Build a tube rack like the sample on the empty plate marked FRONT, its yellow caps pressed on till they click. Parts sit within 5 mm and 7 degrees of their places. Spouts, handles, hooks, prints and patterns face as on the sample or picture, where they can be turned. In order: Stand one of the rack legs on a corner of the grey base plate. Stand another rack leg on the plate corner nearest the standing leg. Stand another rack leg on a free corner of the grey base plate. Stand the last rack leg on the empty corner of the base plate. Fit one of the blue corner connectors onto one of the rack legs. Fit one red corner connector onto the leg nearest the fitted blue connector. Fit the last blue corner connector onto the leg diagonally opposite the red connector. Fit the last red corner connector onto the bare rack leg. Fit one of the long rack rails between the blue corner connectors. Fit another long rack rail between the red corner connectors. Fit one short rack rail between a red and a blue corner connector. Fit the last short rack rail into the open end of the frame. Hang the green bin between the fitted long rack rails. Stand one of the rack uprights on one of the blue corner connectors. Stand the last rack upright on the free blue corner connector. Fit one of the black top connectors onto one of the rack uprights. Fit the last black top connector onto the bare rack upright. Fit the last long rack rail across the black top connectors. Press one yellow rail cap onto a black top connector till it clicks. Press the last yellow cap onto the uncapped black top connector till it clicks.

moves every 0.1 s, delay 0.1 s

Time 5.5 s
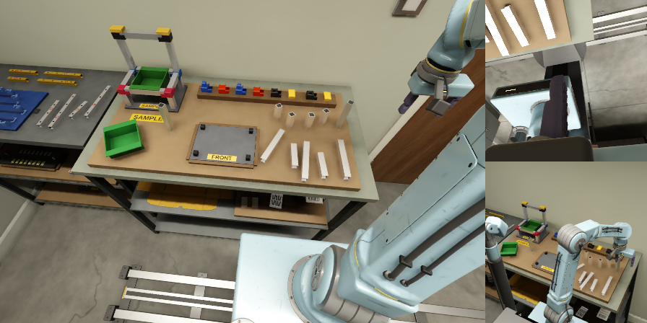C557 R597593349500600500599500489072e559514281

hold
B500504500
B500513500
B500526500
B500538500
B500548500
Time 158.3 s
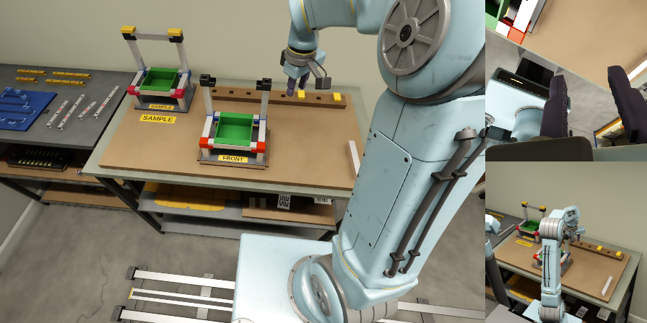C557 R534597368499600500580501560035e542516291

R545525489500517499500
R542527489500516499500
R543530489500516500500
R542530490500515500500
R542530490500516500500e507507516
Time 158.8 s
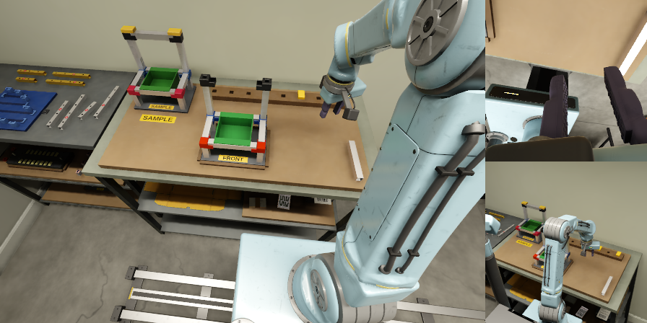C557 R559612362499600500595500531032e547517292

R542530489500516500500
R540531490500515500497
R537534491500514499497
R534538492500513499500
R524537495500509500500
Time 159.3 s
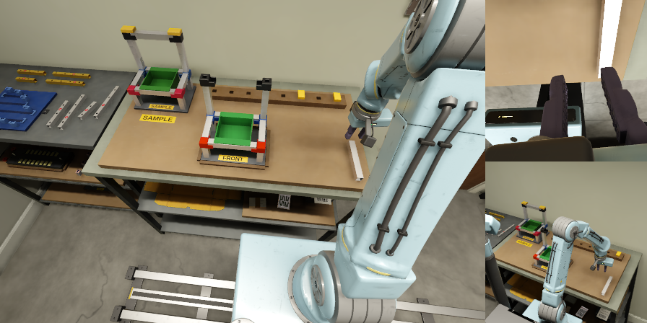C557 R582629356500600500600500502029e554522303

R513533497500505500500
R506525498500503500500
R502516499
R500507500
R500502500
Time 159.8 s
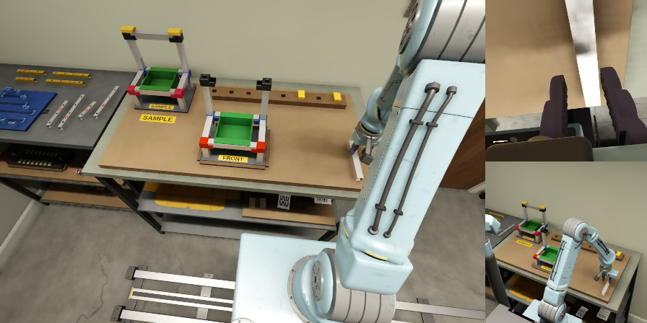C557 R589645354500600500600501492029e560528314

hold
hold
R504508500
R507516499500500499500
R507518500
R503515500
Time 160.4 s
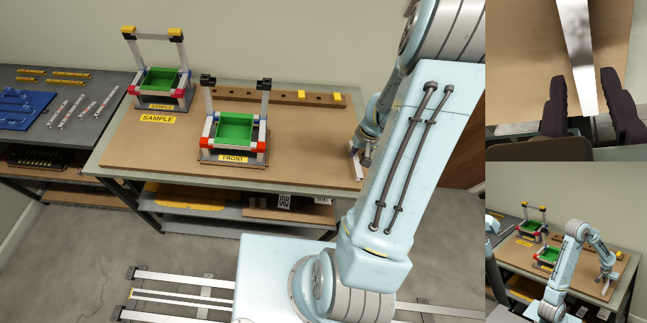C557 R591649354500600500600500492029e562531316

R502511500
R501507499
R500504500
hold
hold
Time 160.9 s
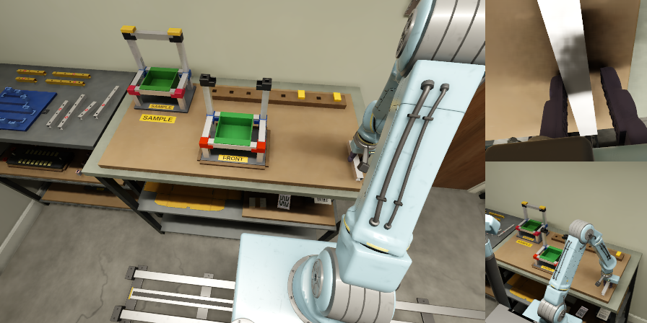C557 R592655354500600500600500492029e565534320

R500499500500500500482
hold
hold
hold
hold
